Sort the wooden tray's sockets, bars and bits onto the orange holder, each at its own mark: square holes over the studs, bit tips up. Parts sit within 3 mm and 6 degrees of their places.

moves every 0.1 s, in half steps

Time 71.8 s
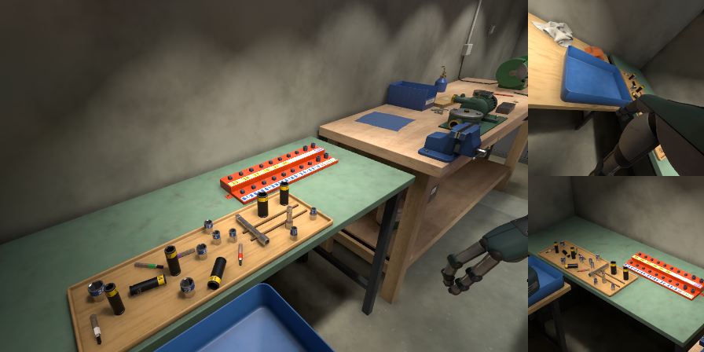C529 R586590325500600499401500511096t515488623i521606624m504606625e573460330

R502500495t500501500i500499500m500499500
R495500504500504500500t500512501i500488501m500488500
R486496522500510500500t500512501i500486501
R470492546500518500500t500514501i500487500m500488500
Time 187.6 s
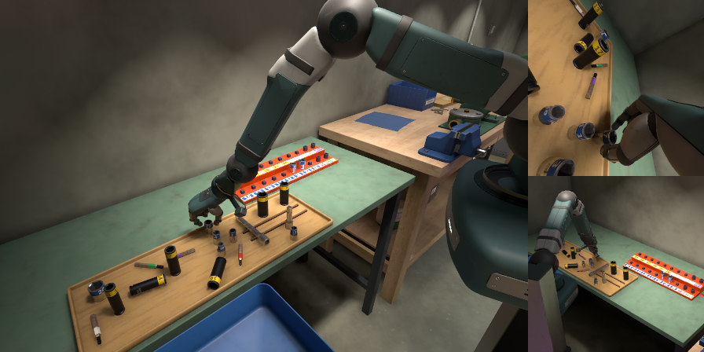C529 R456624411499594533400500496018t515524624i516570626m506543574e534501380

Ri500494499
Rt500504500i500494500
Rt500504500i500495500
Rt500501500i500499500
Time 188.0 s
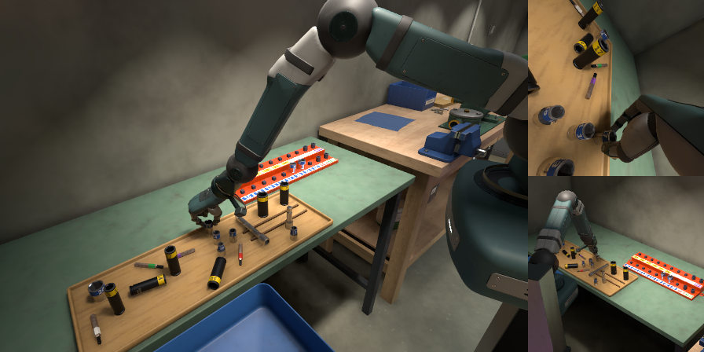C529 R456624411499594533400500496010t515528625i515564626m506543574e534501380

Rt500504499i500495498m500500498
Rt500505499m500500497
Rt501508498i501493498m500500497
Rm500500497
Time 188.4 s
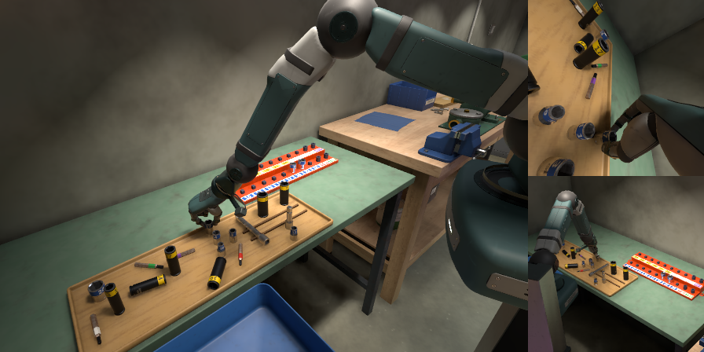C529 R456624411499594533400500496010t515529624i515563625m506544571e534501380

Rt500507498m500500497
Rm500500497
hold
Rm500500497
hold
R500500498
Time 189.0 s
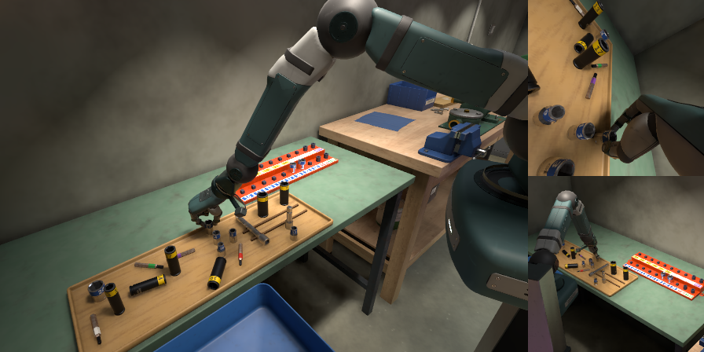C529 R456624411499594533400500496010t515529624i516563625m506544566e534501380

hold
hold
hold
R501502496506494501500
R503504495511488502500
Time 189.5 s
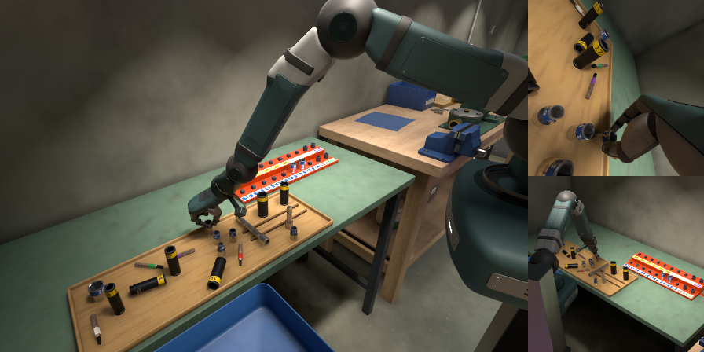C529 R456624411498594535400500494010t515529624i516563625m506544566e534501379

R503504495513486501500
R503504497513488501500
hold
R502504498502498500500
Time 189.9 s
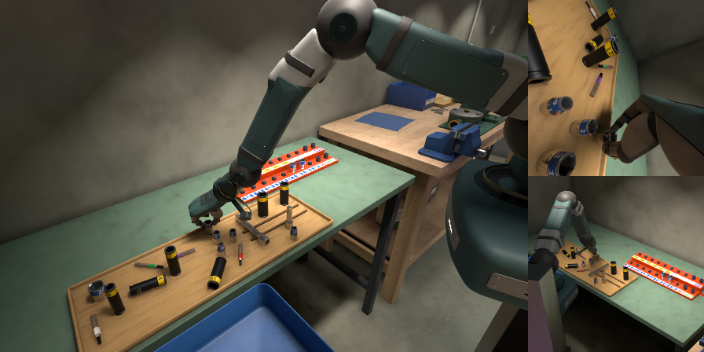C529 R456624411494591541401500486009t515529624i516563625m506544566e534501379

hold
R502504498
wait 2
R502486498t501510498i501490497m500501499
R504466501t502510498m500501498
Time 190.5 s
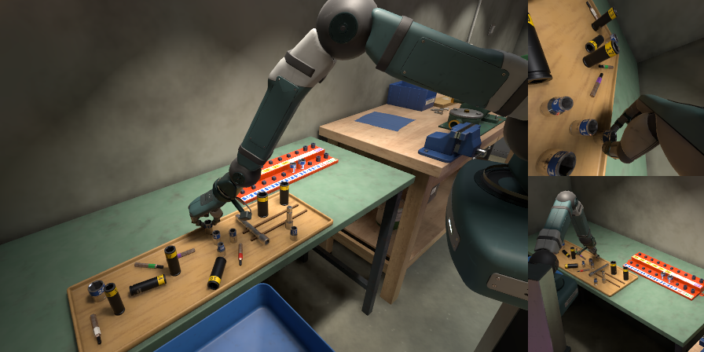C529 R456624411494591541401500486009t515529624i515563625m506544566e534501379

R516454517500504500500i502489497m500501498
R529454537500508500500m500500498
R538466551500512500500
R544476558500514500500t500511497i501490497
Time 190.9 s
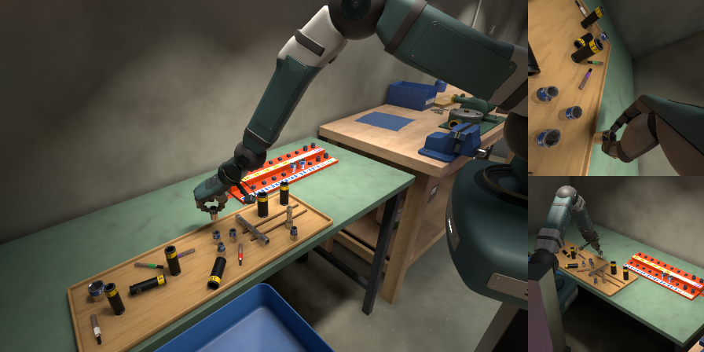C529 R461615418496591541400500491010t516529624i516563625m506545563e539493381

R547484561500514500500
R547486563500514500500
R547490563500516500500
R549492565500516500500
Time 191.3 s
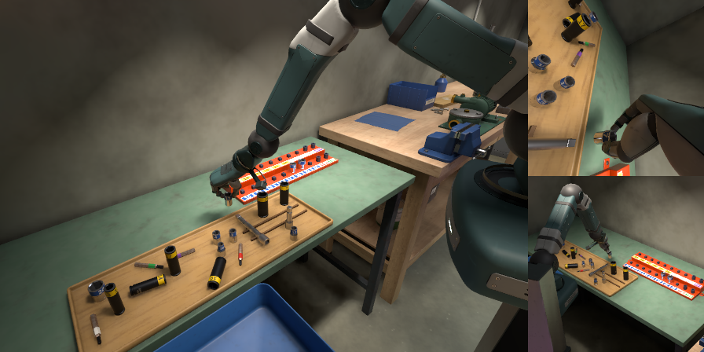C529 R470612431500591541400500501009t515529624i516563625m506545563e544490387

R554494568500516500500
R557494573500518500500
R562494583498520500500
R565492588498520498500
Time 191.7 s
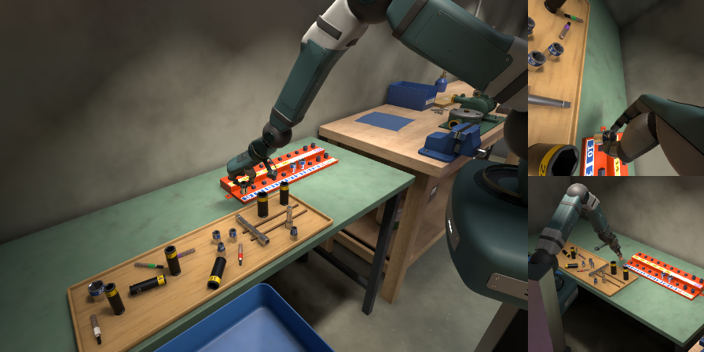C529 R482611446506591540401500514009t515529624i516563625m506545563e549489394

R565492588500520500500
R564492586500520500500
R560494577500518500500
R554494568500516500500
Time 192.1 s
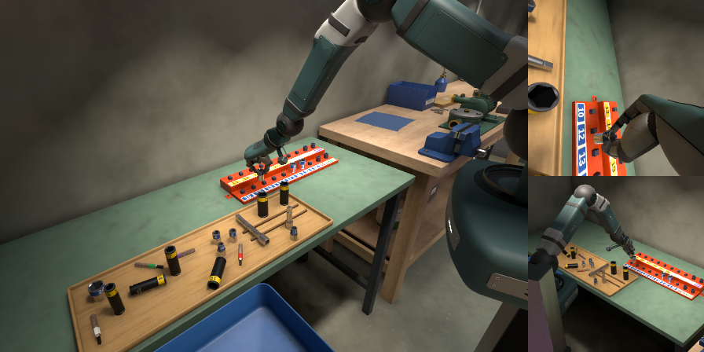C529 R494610463511592538404500528009t515529624i516563625m506545563e556489401

R549496563500514500500
R548498561500512500500
R548502561500512500500
R548502561500514500500
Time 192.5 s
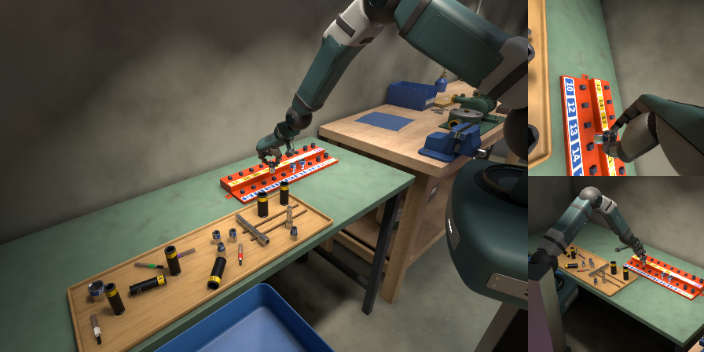C529 R504609476515592536407501538009t515529624i516563625m506545563e560490407

R548506559500514500500
R546512557500512500500
R539526547500510500500
R528534533
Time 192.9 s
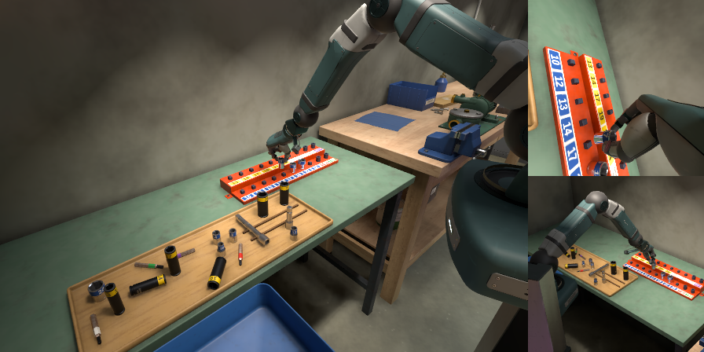C529 R512613487518592534411501546009t515529624i516563625m506545563e564495412

R516530517502504500500
R510522506
hold
hold
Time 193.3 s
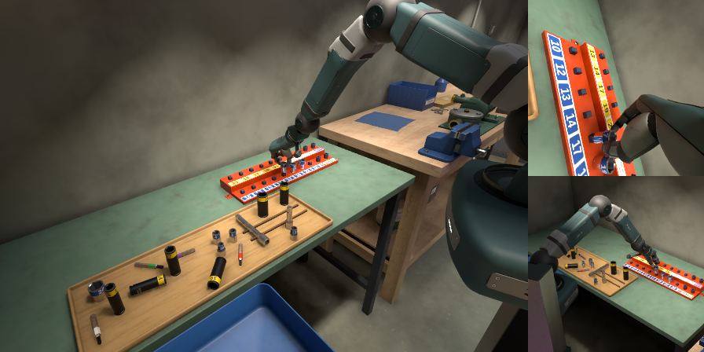C529 R514618490519592534412501547009t515529624i516563625m506545563e563499415

R502500500500500500500
hold
hold
R503500497
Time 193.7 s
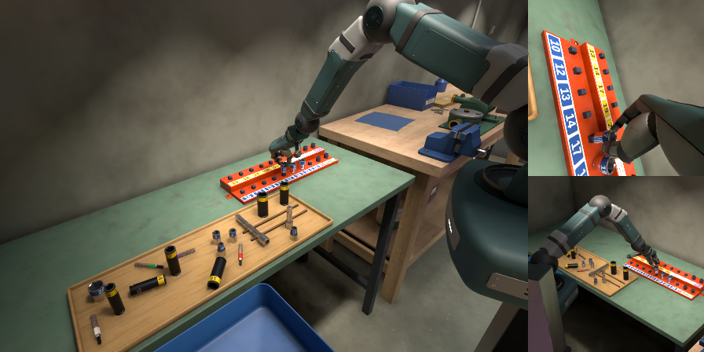C529 R514618490519592534412501547009t515529624i516563625m506545563e563499415

hold
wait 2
R503500497
R505500495502498500500
R503502497
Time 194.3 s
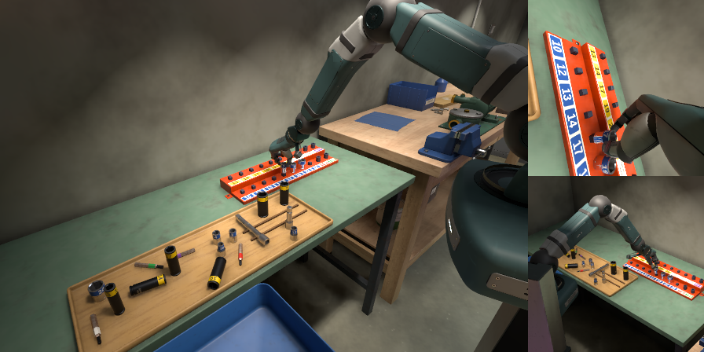C529 R514618489519592534412501547009t515529624i516563625m506545563e563499415

R504506499
R504508499
R504508499
R502504500
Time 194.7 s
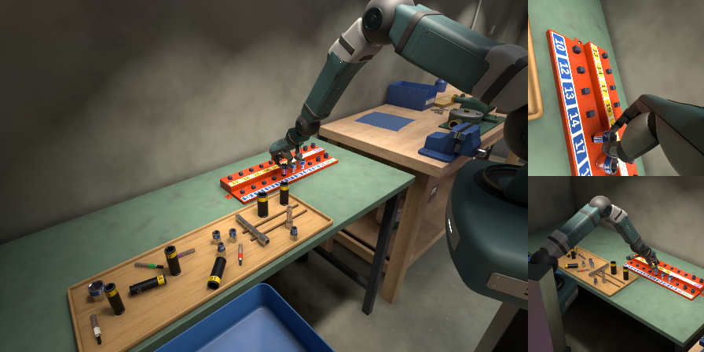C529 R514619489519592535411501546009t515529624i515563625m506545563e563500415

hold
hold
hold
hold
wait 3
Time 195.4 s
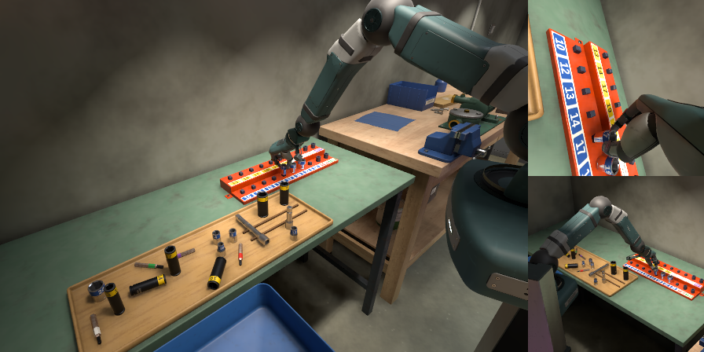C529 R514620489519592535411501546009t515529624i515563625m506545563e563500415

R506498499
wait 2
R504500499
hold
R504506501
